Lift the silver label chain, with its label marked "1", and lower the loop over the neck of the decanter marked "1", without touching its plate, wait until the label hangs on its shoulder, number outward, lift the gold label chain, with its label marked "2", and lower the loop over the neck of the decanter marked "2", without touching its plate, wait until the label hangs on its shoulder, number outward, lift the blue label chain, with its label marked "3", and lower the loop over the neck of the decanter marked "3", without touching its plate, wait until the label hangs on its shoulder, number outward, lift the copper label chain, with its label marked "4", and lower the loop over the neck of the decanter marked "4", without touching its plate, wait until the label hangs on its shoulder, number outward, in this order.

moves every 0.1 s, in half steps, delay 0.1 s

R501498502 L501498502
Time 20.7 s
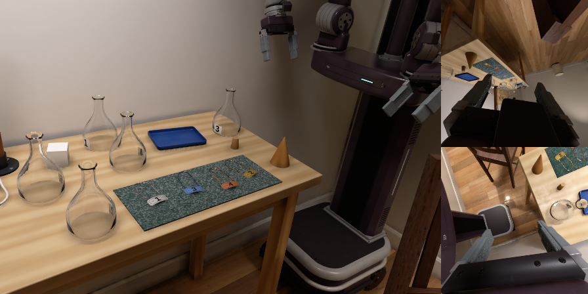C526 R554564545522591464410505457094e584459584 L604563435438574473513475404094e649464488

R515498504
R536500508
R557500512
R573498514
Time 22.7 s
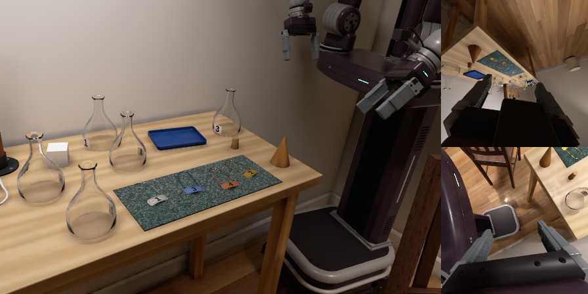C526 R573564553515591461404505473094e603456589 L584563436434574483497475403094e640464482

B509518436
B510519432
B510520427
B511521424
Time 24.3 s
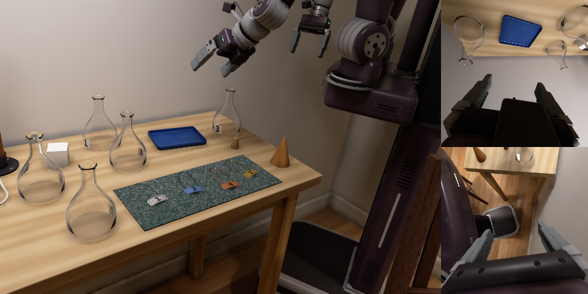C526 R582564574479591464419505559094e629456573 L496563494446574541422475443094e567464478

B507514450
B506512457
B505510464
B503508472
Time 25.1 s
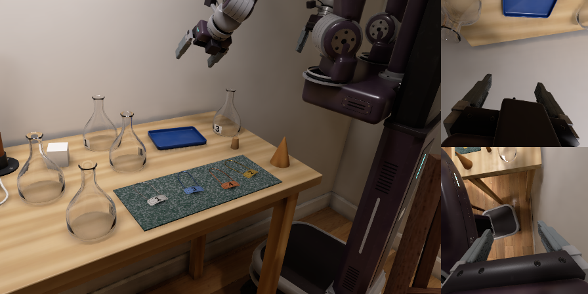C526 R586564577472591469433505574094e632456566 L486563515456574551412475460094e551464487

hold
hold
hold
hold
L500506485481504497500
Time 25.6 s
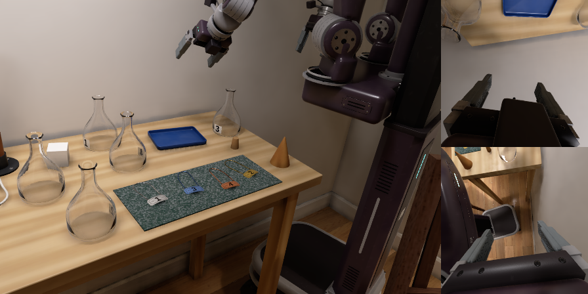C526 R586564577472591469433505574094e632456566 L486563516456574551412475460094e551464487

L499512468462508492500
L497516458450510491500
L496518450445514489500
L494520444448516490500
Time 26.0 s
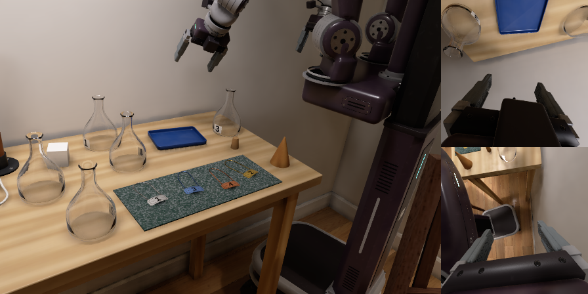C526 R586564577472591469433505574094e632456566 L486566510462586535408472471094e550461489

L492522440453518492500
L491526432458520494489
L489530418465524500500
L487534408471526504484
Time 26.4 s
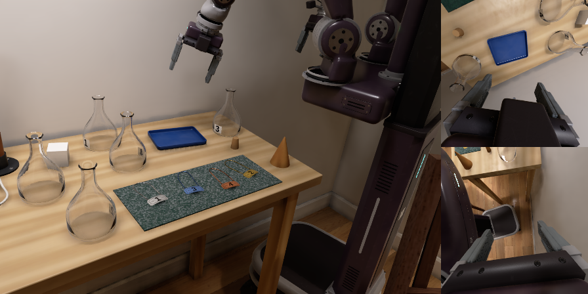C526 R586564577472591469433505574094e632456566 L485571497472596507404472495088e543461490

L487538403476528506500
L487538403479528507489
L487536403478528505500
L487536403480528504490
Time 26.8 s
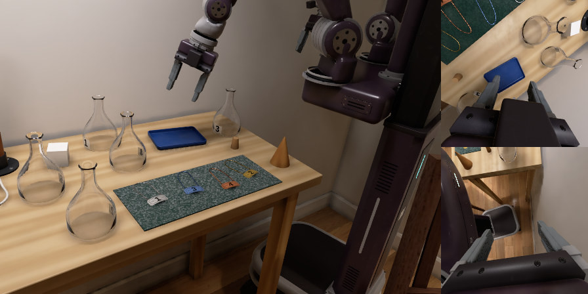C526 R586564577472591469433505574094e632456566 L481579477469595497407471521061e535465483

L486536401479526502500
Re500498500 L483536399481526502493e478540448
L477536399482524499500
L470534404484522498496
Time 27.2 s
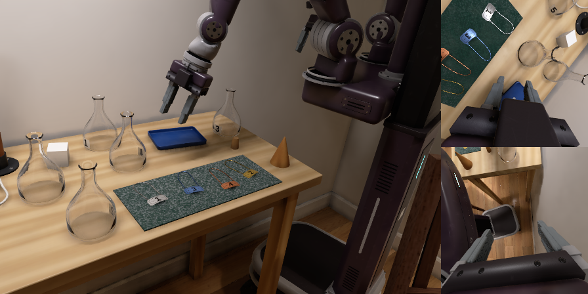C526 R586563577472591469433505574094e632456566 L478588457467594490414474544044e528473473

L463534407485520496500
L458534411489518494497
L456534417491516495500
L459530428492516497500
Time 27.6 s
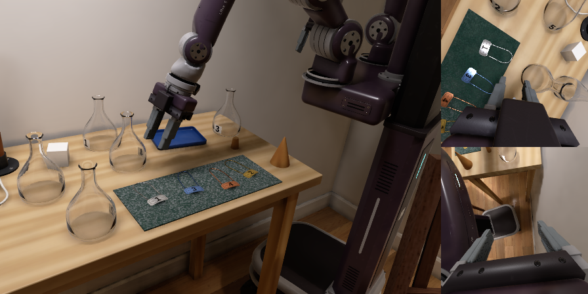C526 R586564577472591469433505574094e632456566 L470597439469594485421483559037e520484463

L471524447494512496500
L483516466495506498500
L493506483
hold
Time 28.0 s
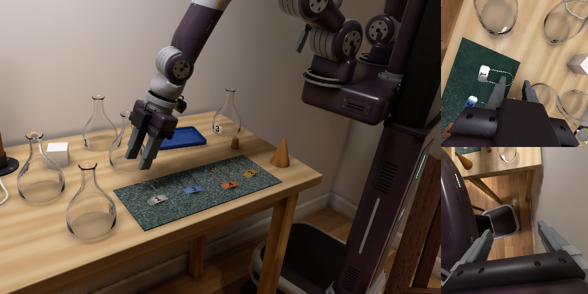C526 R586564577472591469433505574094e632456566 L462603427470594484426488566037e516493456

hold
hold
hold
L503496501
hold
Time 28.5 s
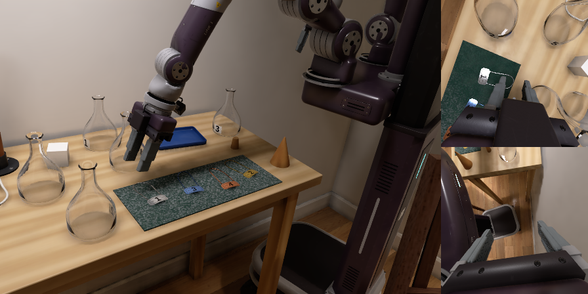C526 R586564577472591469433505574094e632456566 L462603426470594484426488566037e516494456

hold
hold
L502508506504504490497
L504518509508508479500
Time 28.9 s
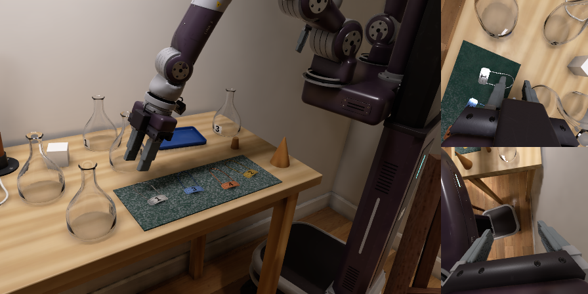C526 R586564577472591469433505574094e632456566 L462603426470594484426488566037e516493456

L505526511511510474500
L505528511512512473500
L505528513512512473500
L505524511511510476500
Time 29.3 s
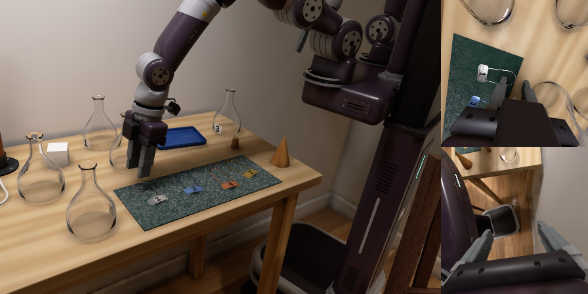C526 R586564577472591469433505574094e632456566 L463608428487599493430496571034e512501454

L503520507509508485497
L502516504506504493497
L503516503
L503516501501500502500
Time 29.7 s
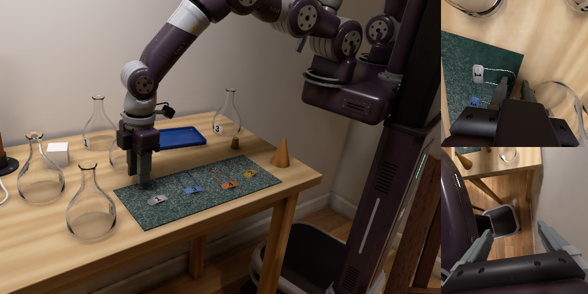C526 R586564577472591469433505574094e632456566 L463614430500600501434499575031e509509453

L502514499
L502512499501500502500
L503508501
hold
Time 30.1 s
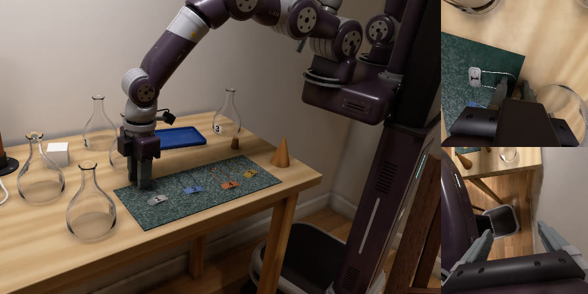C526 R586564577472591469433505574094e632456566 L463617430499600502434498575031e508512452

hold
L501500502
L501500502500500500480
hold
hold
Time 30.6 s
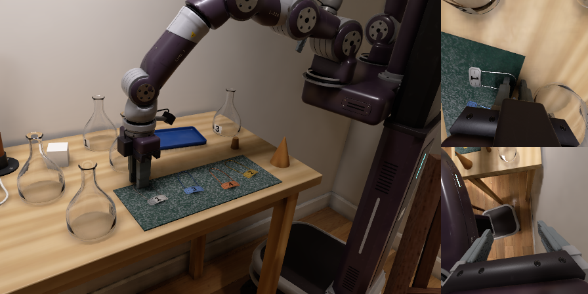C526 R586564577472591469433505574094e632456566 L463617430499600501434498575011e508512453

hold
L503498501500500500489
hold
hold
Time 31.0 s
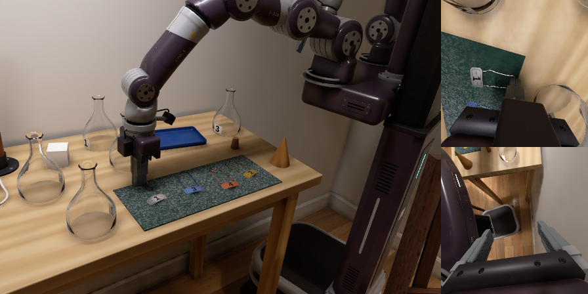C526 R586564577472591469433505574094e632456566 L463617430499600501434498575000e508512453

L504488498497500503500
L507476495494500507500
L511462491491502510500
L514450487490504513500
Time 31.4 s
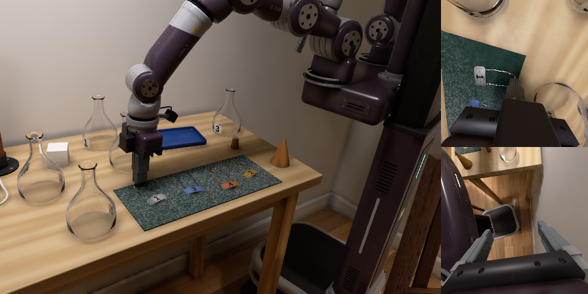C526 R586564577472591469433505574094e632456566 L464614429496600498434498575000e509509453

L511438485488508518500
L508432483485514522500
L503434488483522520500
L495438493481528517500
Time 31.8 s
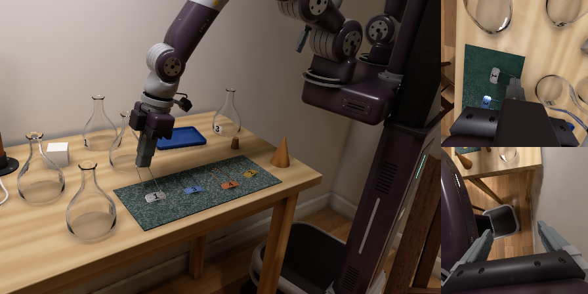C526 R586564577472591469433505574094e632456566 L466601426480597489441497581000e516494454

L487446499481534512500
L482454503481538510500
L476460506478540509500
L475466508476542506500
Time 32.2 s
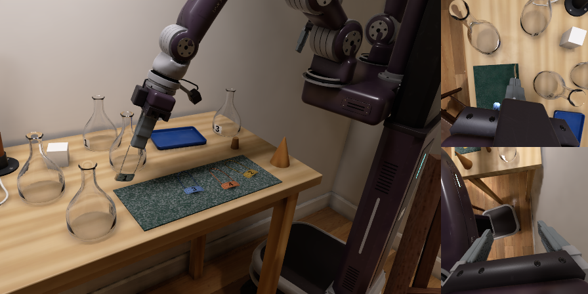C526 R586564577472591469433505574094e632456566 L463590425467593482465506594000e521485458

L473468509477542503500
L470468511478542505500
L469468513476540506500
L471470514474540505500
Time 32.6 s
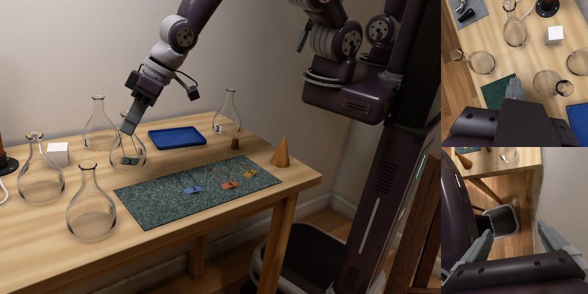C526 R586564577472591469433505574094e632456566 L456583427457588478496522597000e522482461

L468470518474540505500
L464472522476540504500
L462474527475540502500
L458474535475540502500
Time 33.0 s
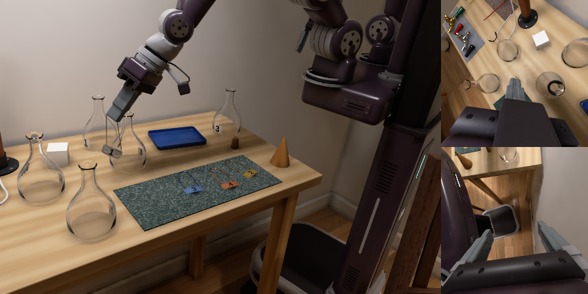C526 R586564577472591469433505574094e632456566 L448578431448582476525541588000e522480464

L453476544477540501500
L448480552478540500500
L445484560480538500500
L441486566483538496500
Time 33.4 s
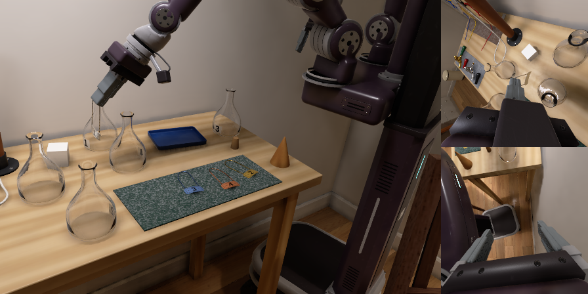C526 R586564577472591469433505574094e632456566 L438573439442578479547554570000e520481469

L440488573486538497500
L442490577487536499500
L448490577488530498500
L457490573491526499500
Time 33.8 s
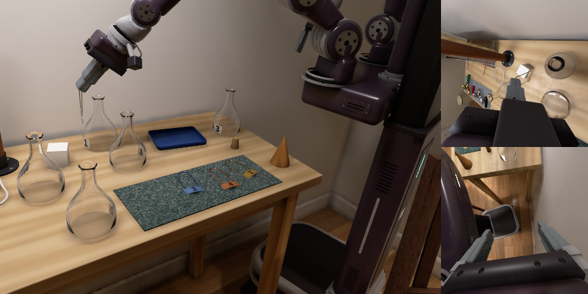C526 R586564577472591469433505574094e632456566 L423571456439578487566560545000e514485475

L470492563494520501500
L480494550496514502500
L489496535500508500500
L497496523
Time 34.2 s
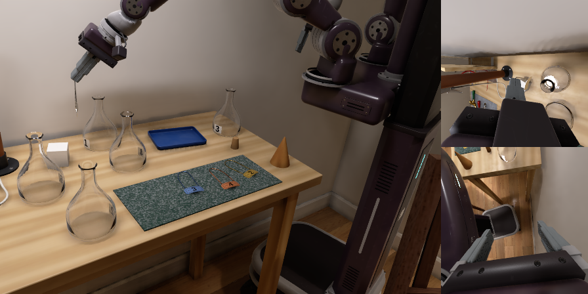C526 R586564577472591469433505574094e632456566 L416570468438578491572561533000e511489480

L503496512
L504496505501502502500
hold
hold
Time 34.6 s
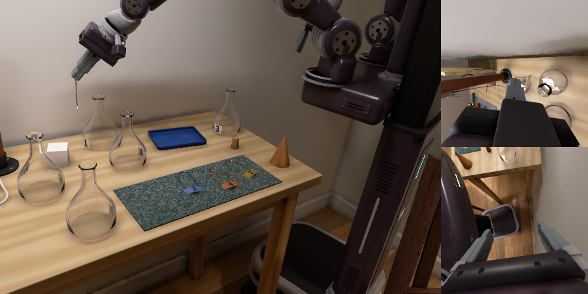C526 R586564577472591469433505574094e632456566 L416570471438578493572561532000e511489481

hold
hold
hold
L506498499
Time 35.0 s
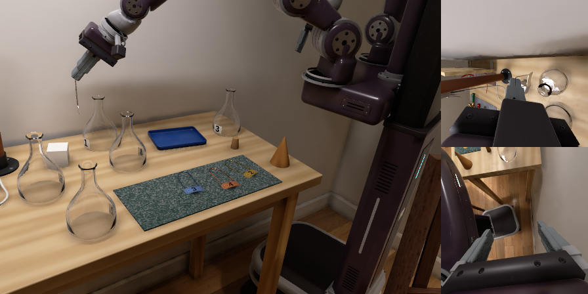C526 R586564577472591469433505574094e632456566 L416570471438578493572561532000e511489481

L524500505
L543500510502500499500
L555500511501500497500
L556500513501500497500
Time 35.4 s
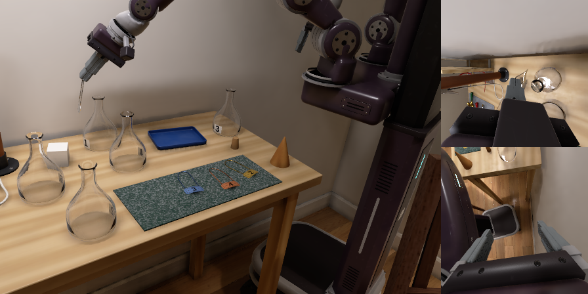C526 R586564577472591469433505574094e632456566 L422571472438578494573561533000e513486482

L555508516502500495500
L552516515501500493500
L547526513501500491500
L540534511501502491500
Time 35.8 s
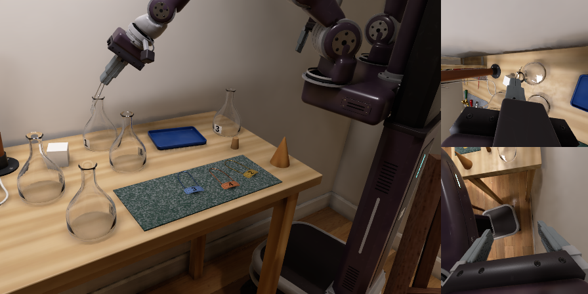C526 R586564577472591469433505574094e632456566 L433574475441580494575558533000e518480483

L533542510501502493500
L525548509501502493500
Re500498500 L516546506e487528501
L508540503500500496500
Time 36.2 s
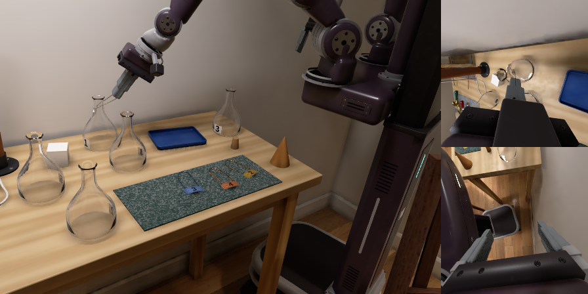C526 R586564577472591469433505574094e632456566 L439584477445583495578553532000e516482483

L505522502
Re500502500 L504506500e509514501
Re500500500 Le512512502
L504496500
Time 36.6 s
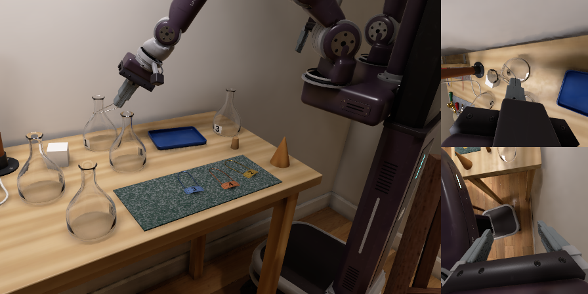C526 R586564577472591469433505574094e632456566 L440588477446584496579552533000e514486483

hold
hold
hold
hold
L503496501500500500511
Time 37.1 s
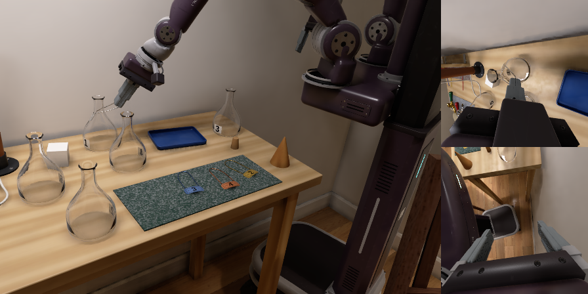C526 R586564577472591469433505574094e632456566 L440588477446584496579552533000e515487484

hold
hold
hold
L502498499
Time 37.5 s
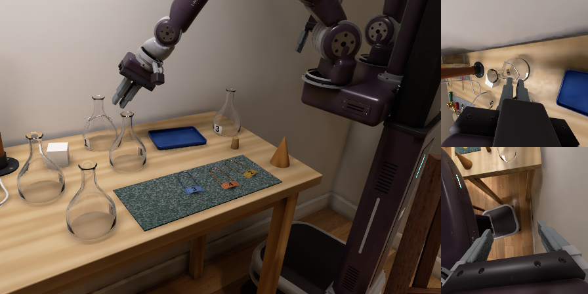C526 R586564577472591469433505574094e632456566 L440588478447584496579552533011e515487484

hold
hold
L503468501501500508500
L509442501502496514503
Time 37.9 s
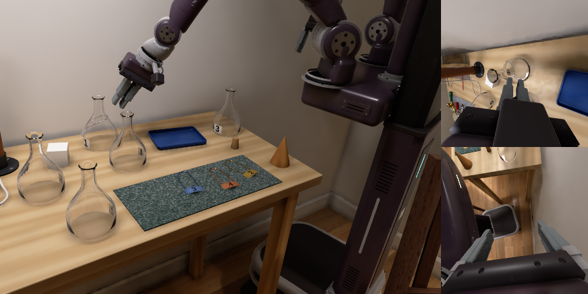C526 R586564577472591469433505574094e632456566 L440588477446584496579552533011e515487484

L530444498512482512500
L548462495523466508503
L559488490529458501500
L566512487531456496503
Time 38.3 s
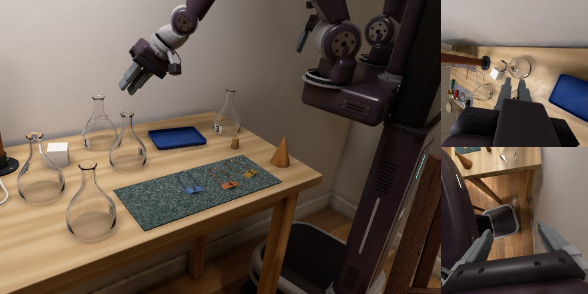C526 R586564577472591469433505574094e632456566 L445578477440580495569555548017e524478484

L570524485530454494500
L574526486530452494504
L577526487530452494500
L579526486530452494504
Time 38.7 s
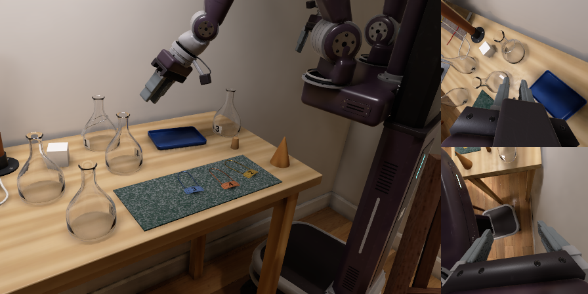C526 R586564577472591469433505574094e632456566 L460582474444583493547539579024e529475483

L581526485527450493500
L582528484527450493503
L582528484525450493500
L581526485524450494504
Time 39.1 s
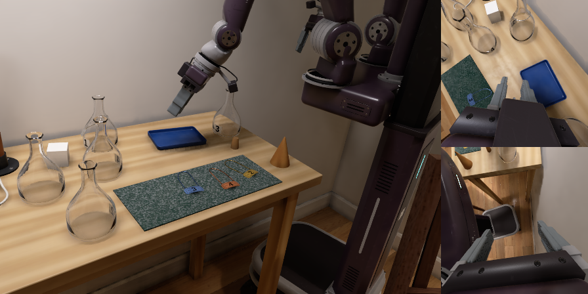C526 R586564577472591469433505574094e632456566 L478588471451587491514518597031e532474481

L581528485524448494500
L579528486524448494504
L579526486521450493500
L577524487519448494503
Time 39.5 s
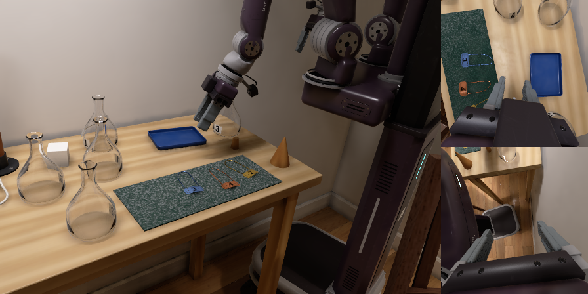C526 R586564577472591469433505574094e632456566 L498595468459590489471498596039e535475478

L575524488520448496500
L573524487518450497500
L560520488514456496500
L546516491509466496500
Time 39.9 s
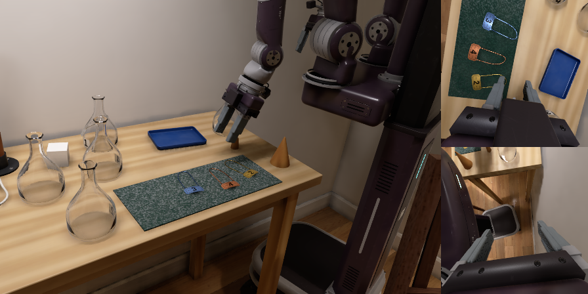C526 R586564577472591469433505574094e632456566 L512599466465593488440488579042e535477474

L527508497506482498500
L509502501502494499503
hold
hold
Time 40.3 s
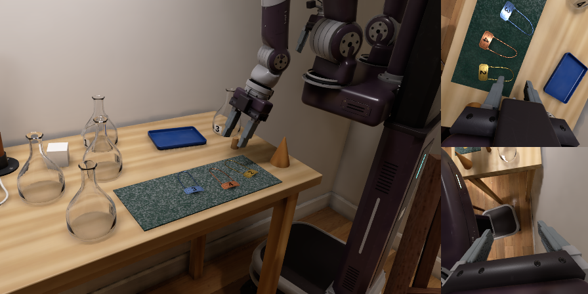C526 R586564577472591469433505574094e632456566 L518602465468594487428485567045e535478472

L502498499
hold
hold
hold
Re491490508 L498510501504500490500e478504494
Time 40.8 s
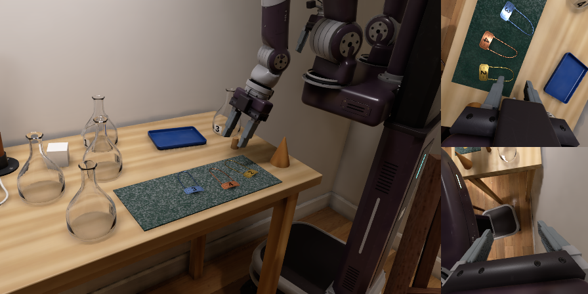C526 R586564577472591469433505574094e632456566 L518602465469594487428485567045e535478472

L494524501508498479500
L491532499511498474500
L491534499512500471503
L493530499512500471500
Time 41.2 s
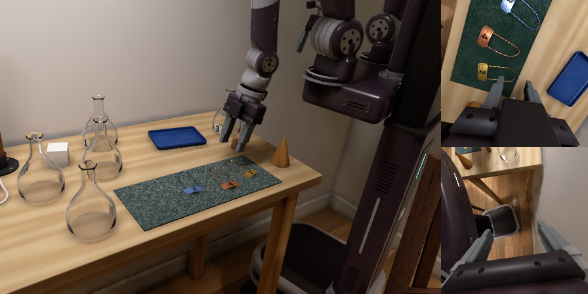C526 R586564577472591469433505574094e631455567 L517606465482598492425491566045e529481470

L495526498510500476500
L497522499507500486500
Re502500499 L500518500504500494500e476518489
L500516500
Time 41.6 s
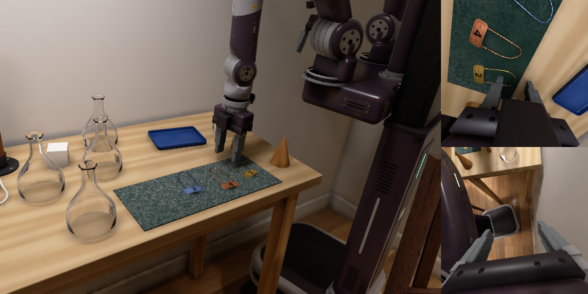C526 R586564577472591469433505574094e631455567 L515612464498600499425499566048e523486467

L501516502503500501500
L501516502502500504500
L503514501
hold
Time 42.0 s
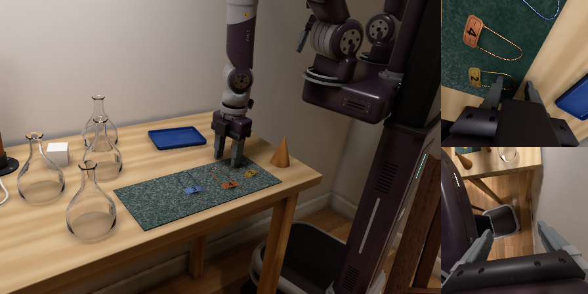C526 R586564577472591469433505574094e631455567 L515616464499600501425499566048e519490465

L503502501500500500500
hold
hold
hold
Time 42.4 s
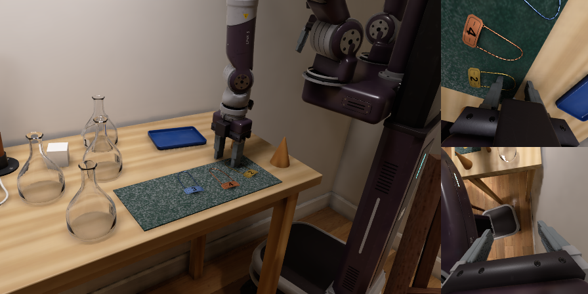C526 R586564577472591469433505574094e631455567 L515617464499600501425499566048e519490465

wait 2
L501502502500500500463
hold
L500504500
L501502502
L501502502501500502489
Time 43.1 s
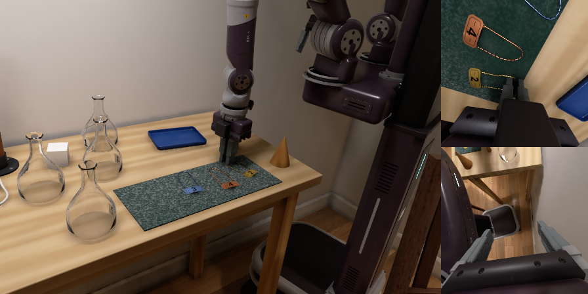C526 R586563577472591469433505574094e631455567 L516617464499600501425499566011e519490465

hold
L502500499
L504492498497500503500
L508478494494500507500
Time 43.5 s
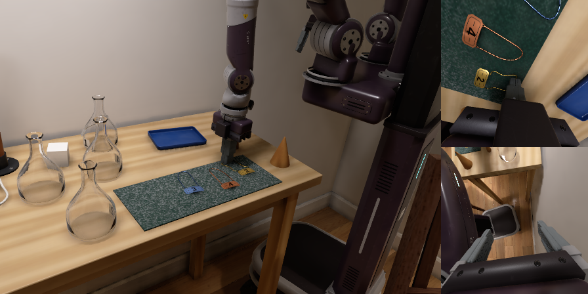C526 R586564577472591469433505574094e631455567 L515617464499600502425498566000e519490465

L511460491492500512500
L513446486491502515500
L514434477488506518500
L510428467485510522500
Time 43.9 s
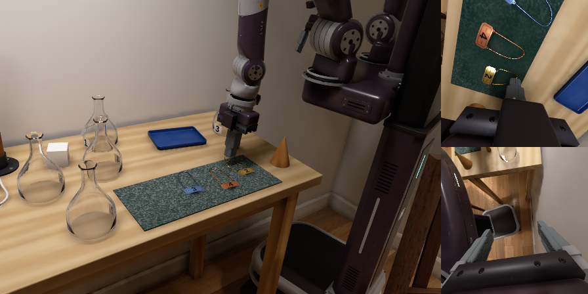C526 R586564577472591469433505574094e631455567 L517609462491599496425496566000e526483466

L498426460483514520500
L486426452481518517500
L474432444479524511500e562460513
L462436436477528508500e549470512
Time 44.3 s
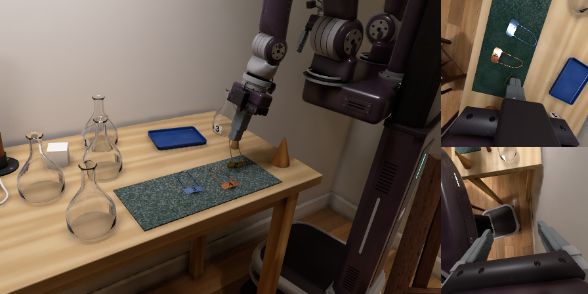C526 R586564577472591469433505574094e631455567 L517593454474596486434493575000e542470468

L453438431476530504500e533476506
L450442428475532502500
L448444429475530502500
L448444429477530501500
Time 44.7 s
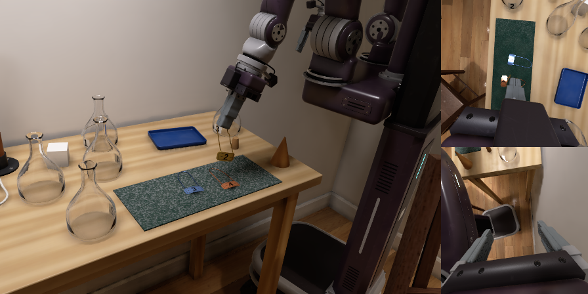C526 R586564577472591469433505574094e631455567 L507580439466591476453506588000e550465469

L450442428474528500500
L450444428474528500500
Re500502500 L451444430474526500500e488490481
L451448432476524499500
